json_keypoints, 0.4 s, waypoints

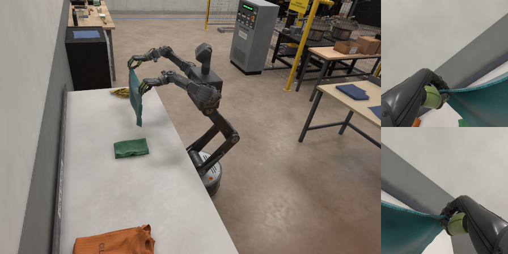R 531 -238 1194, 57 0 -82, 82 -1 57, 0, tips 15 45 122, 22 59 125, 4 57 124, -13 54 122, -28 56 109. L 528 147 1191, 57 0 -82, -82 0 -57, 0, tips 15 -42 123, 21 -58 126, 4 -57 125, -12 -52 122, -27 -54 109. Base. Camera 802 1637 2001, -32 -75 -58, -94 34 8
{"right": {"points": [461.8, -238.7, 1292.0, 522.5, -238.4, 1188.0, 538.9, -238.6, 1199.5], "thumb": [15.3, 44.5, 122.0], "index": [21.7, 58.5, 124.8], "middle": [3.9, 57.4, 124.2], "ring": [-12.5, 54.3, 121.6], "little": [-27.8, 56.3, 109.3]}, "left": {"points": [459.7, 146.8, 1290.0, 519.7, 147.4, 1185.5, 536.2, 147.3, 1197.0], "thumb": [15.4, -42.5, 122.7], "index": [21.4, -58.2, 125.5], "middle": [4.2, -57.1, 125.1], "ring": [-12.4, -51.5, 121.9], "little": [-27.2, -54.0, 108.7]}, "base": [0.0, 0.0, 0.000]}

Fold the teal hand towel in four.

{"right": {"points": [461.7, -238.7, 1292.0, 522.5, -238.3, 1188.1, 538.9, -238.6, 1199.6], "thumb": [17.6, 59.0, 115.6], "index": [20.7, 47.8, 120.8], "middle": [4.1, 53.4, 122.5], "little": [-27.7, 56.3, 109.4]}, "left": {"points": [459.6, 146.8, 1290.1, 519.6, 147.4, 1185.7, 536.1, 147.3, 1197.1], "thumb": [17.4, -59.9, 115.1], "index": [20.3, -45.5, 120.8], "middle": [4.5, -50.7, 122.2], "ring": [-12.4, -51.9, 122.0], "little": [-27.2, -53.9, 108.7]}, "base": [0.1, -0.2, 0.000]}
